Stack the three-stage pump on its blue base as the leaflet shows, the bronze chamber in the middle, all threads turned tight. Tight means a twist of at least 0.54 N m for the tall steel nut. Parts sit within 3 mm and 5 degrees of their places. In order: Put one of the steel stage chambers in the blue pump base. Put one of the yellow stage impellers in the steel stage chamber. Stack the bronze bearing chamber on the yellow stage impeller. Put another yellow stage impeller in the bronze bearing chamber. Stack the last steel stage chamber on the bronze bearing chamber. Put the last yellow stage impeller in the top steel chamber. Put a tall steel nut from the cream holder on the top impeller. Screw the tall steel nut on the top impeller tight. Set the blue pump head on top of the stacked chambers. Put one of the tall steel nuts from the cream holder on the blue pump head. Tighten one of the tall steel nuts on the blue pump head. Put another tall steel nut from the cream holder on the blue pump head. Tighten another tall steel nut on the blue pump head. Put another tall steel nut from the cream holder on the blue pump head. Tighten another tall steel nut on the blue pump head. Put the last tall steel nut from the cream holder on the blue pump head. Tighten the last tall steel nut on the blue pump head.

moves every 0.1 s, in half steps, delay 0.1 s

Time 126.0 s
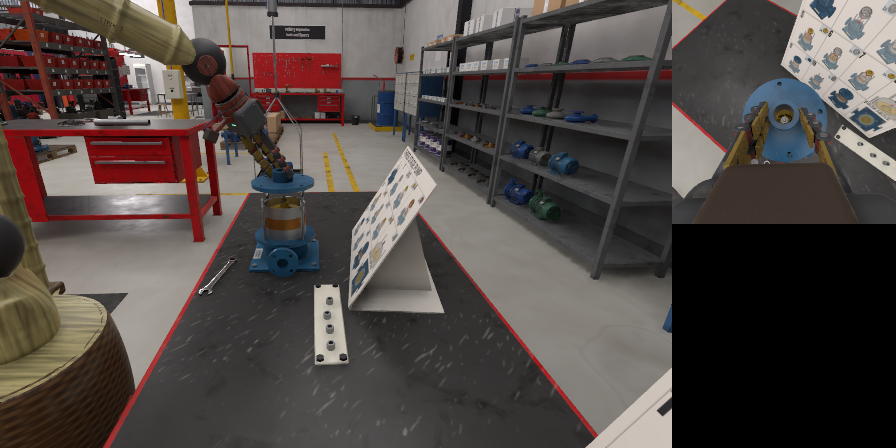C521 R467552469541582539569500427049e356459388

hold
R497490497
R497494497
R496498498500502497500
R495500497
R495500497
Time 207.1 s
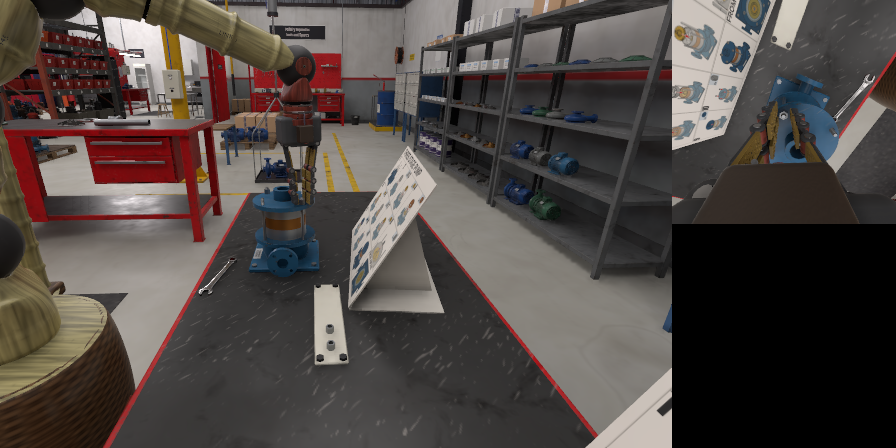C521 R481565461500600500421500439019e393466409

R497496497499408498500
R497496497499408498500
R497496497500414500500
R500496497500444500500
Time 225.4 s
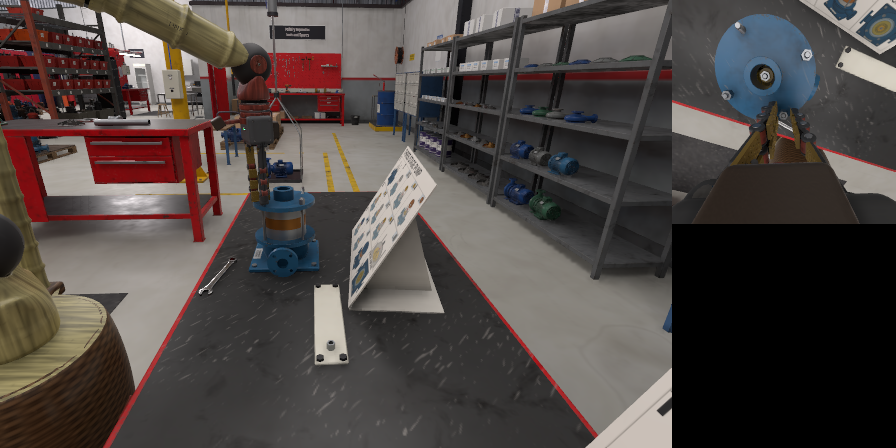C521 R458565459500600501554501416020e376461402

R499496498499382498500
R497498497499382498500
R500498497499384498500
R500496497499384498500
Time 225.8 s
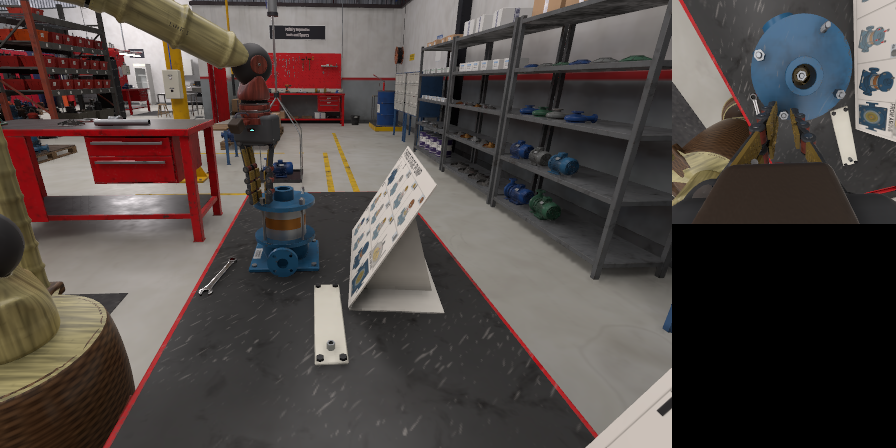C521 R458565459500600501599500486020e376461402

R499496498499384498500
R499496498499382498500
R499496498499382498500
R499496498499384498500
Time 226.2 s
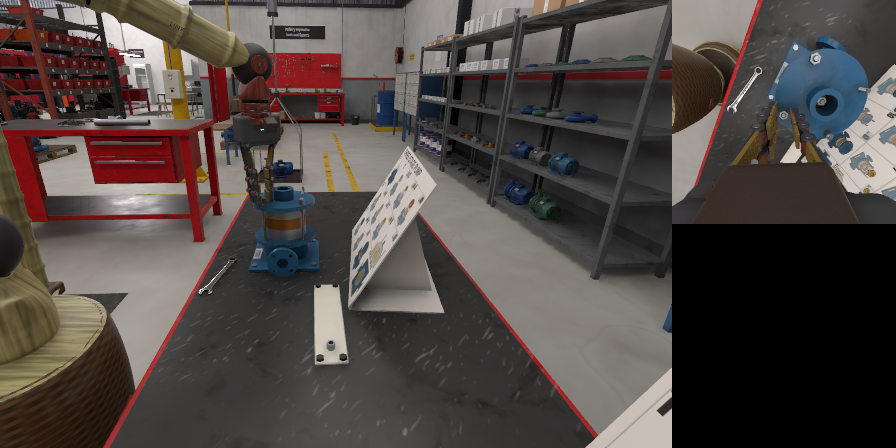C521 R458565459500600500568500573020e376461402

R499498498499384498500
R497498500499384498500
R497496500499390498489
R499496498500420500500
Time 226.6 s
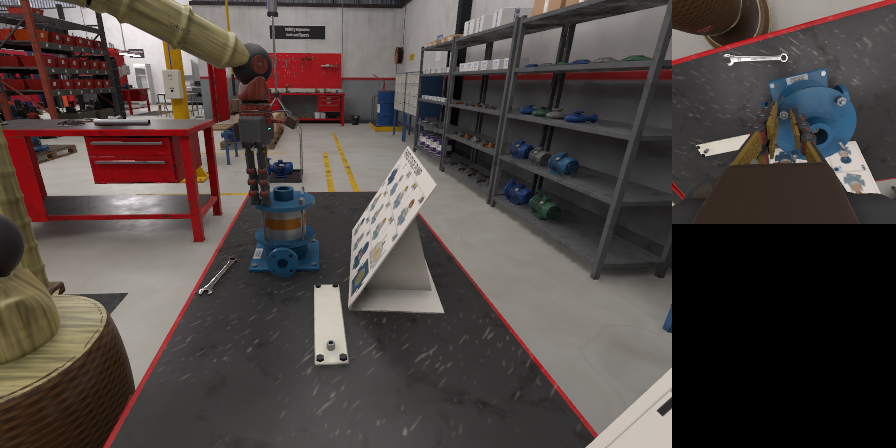C521 R458565459500600500501500600020e376461402

R497496497500456500500
R497498497500482500500
hold
R499496498
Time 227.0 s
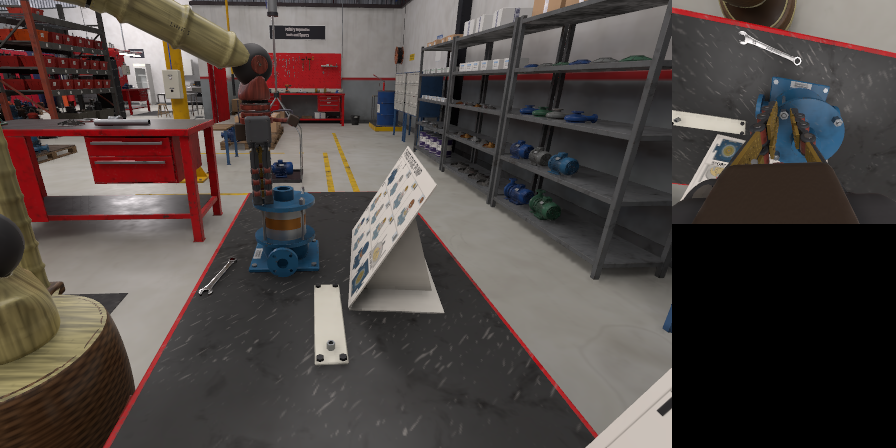C521 R458565459500600500471500596017e376461402

hold
hold
hold
R499496496500548500496
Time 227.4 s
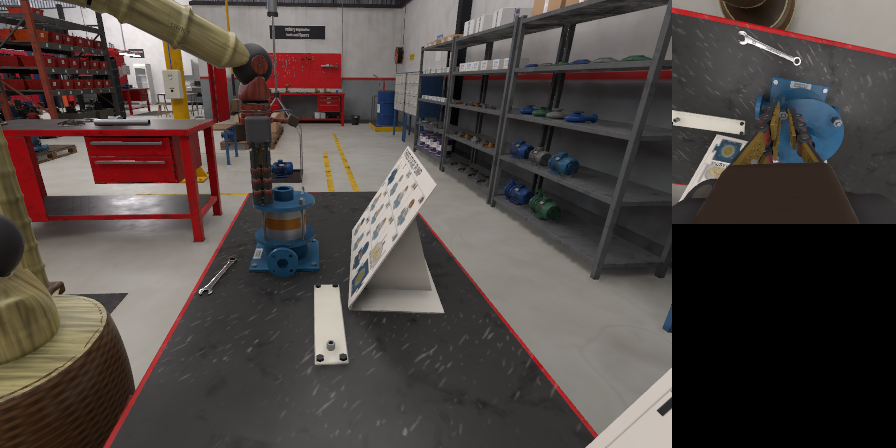C521 R458565459500600500471500596012e377461402

R499496496500596500500
R499496496501618502500
R499496496501620502500
R498496494500620500500
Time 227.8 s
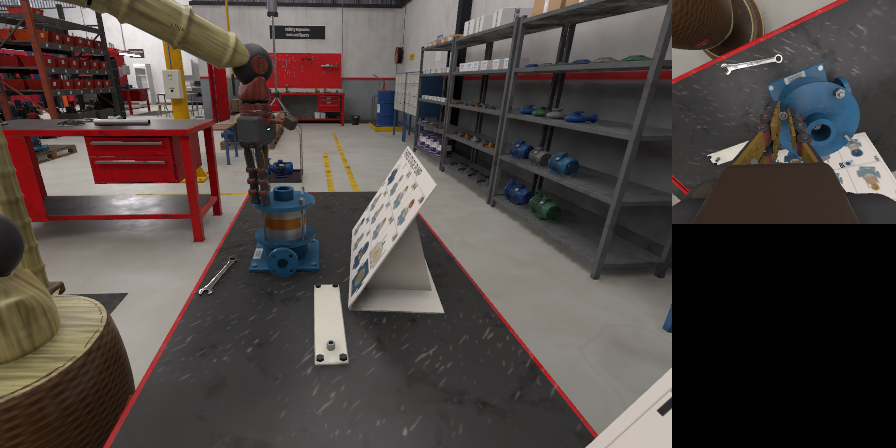C521 R458565459500600501536500593012e377461402

R496496495500620500500
R496496495501620502500
R496496495503620500500
R496496495501620502500
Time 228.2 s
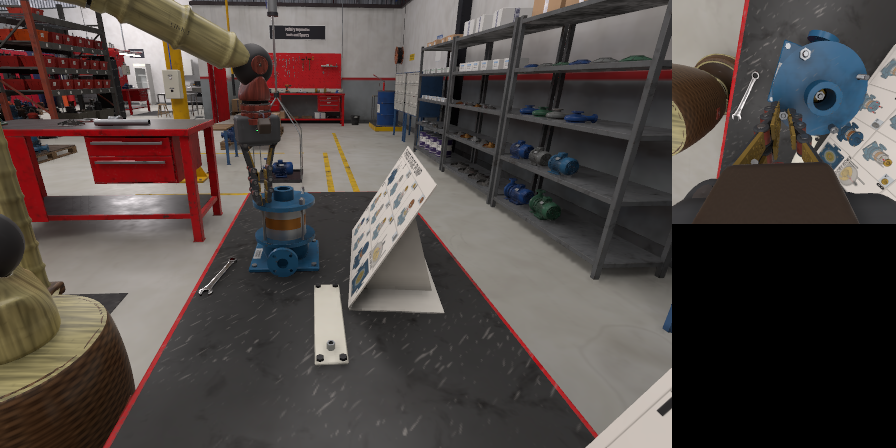C521 R458565459500600500594500533012e376461402

R497496497501620502500
R496496498501620502500
R496496498501620502500
R496496498501618502500
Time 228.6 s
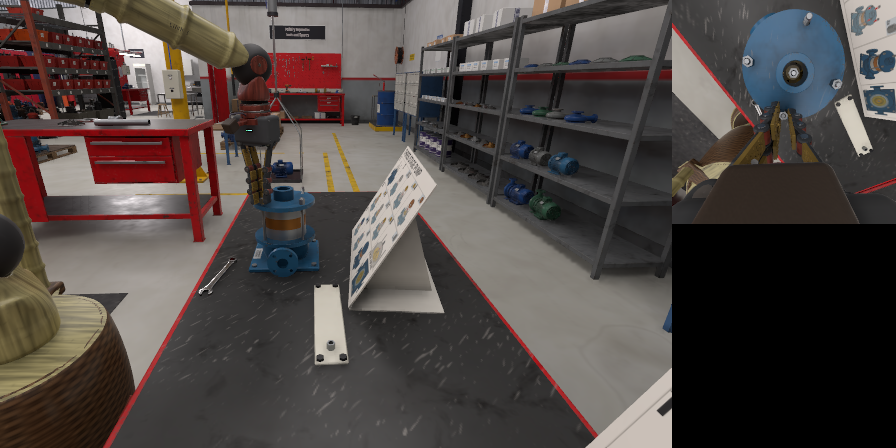C521 R458565459500600500586500449012e376461402

R496496498501618502500
R496496498503618500500
R497496500503620500500
R497496500503620500500
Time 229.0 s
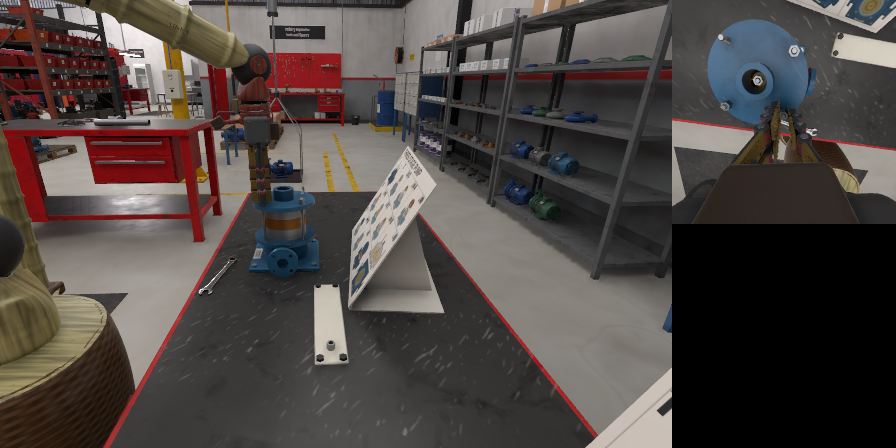C521 R458565459500600500517500401012e376461402

R497496500503618500500
R499496498503618500500
R500496500503618500500
R500496500503618500500
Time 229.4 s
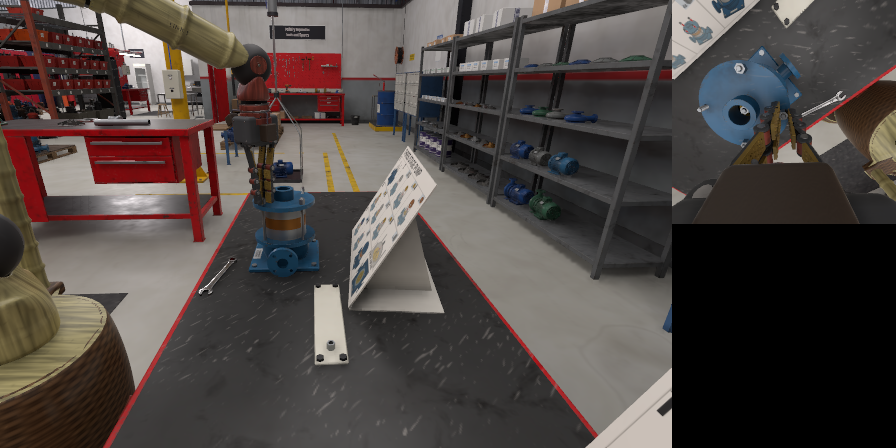C521 R458565459500600500428500431012e376461402

R500496500503620500500
R500496500503620500500
R502496499503618500500
R502496499502618499500
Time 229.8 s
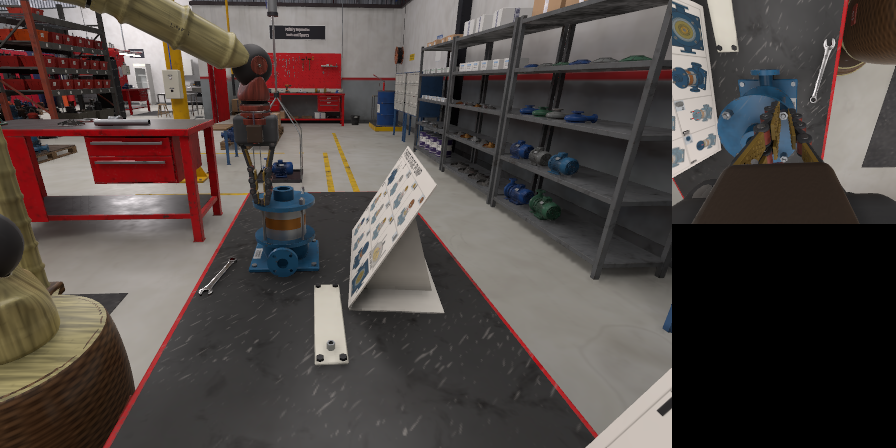C521 R458565459500600500400500500012e377461402

R502496499502612499510
R500496497502580499508
R500496497502542499500
R500496497500508500500
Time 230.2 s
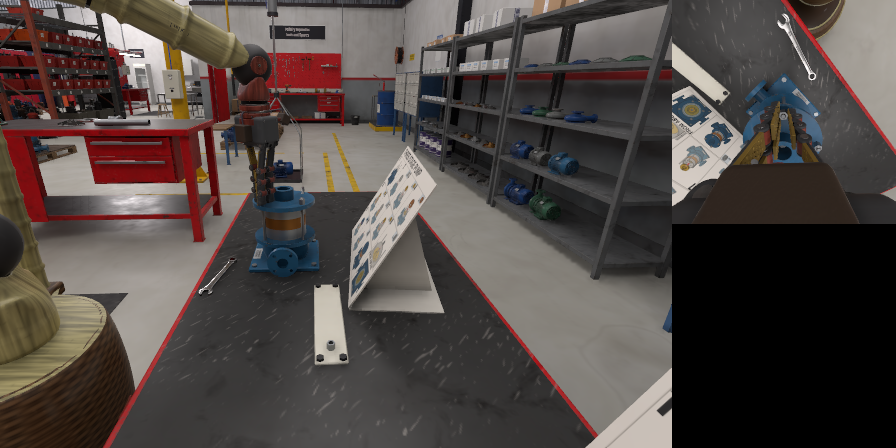C521 R458565459500600500422500563012e376461402

R500496497500482500500
R497496497500440500500
R496496498499404498500
R496496498499386498500
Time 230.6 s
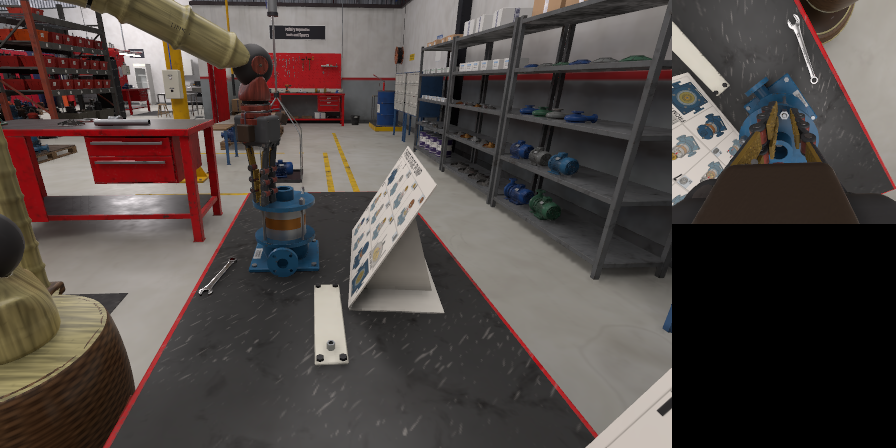C521 R458565459500600500405500531020e376461402

R496498498499382498500
R497498497500382500500
R497496497500384500500
R499496496499384498500
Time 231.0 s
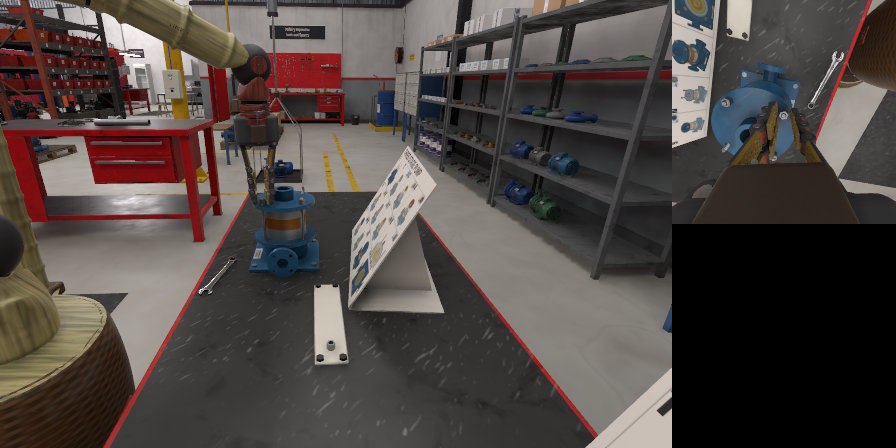C521 R458565459500600501410500457020e376461402

R497496497499384498500
R497496497499382498500
R497496497499382498500
R497498497497384500500
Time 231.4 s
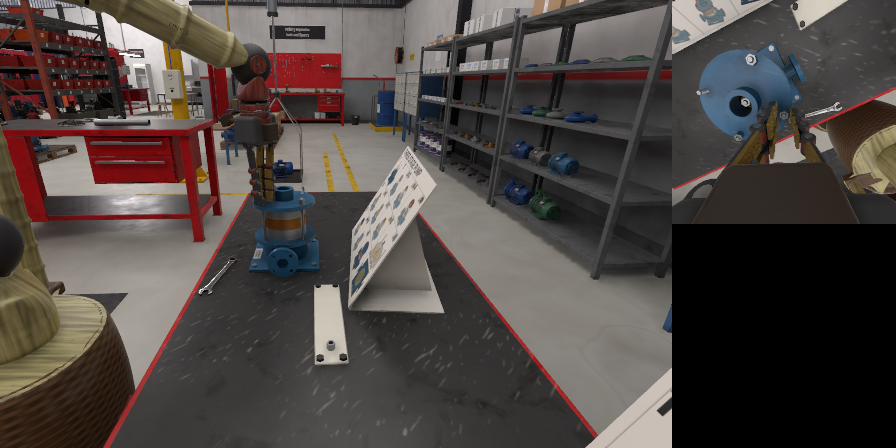C521 R458565459501600501473501404020e376461402

R497498497497384500500
R500496497499384498500
R500496497500384500500
R499496496500382500500
